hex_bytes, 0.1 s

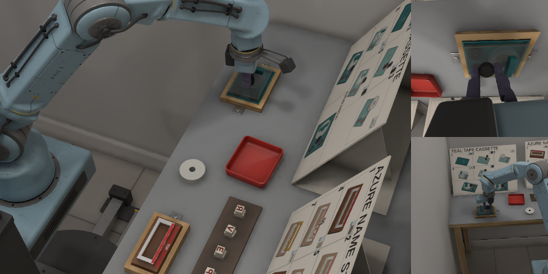R 31 1099 1019, 2 100 -1, 23 0 97, 23. Camera 1146, -4 78 62, 100 6 0

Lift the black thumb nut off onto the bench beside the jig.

8008027E6800800800CC5
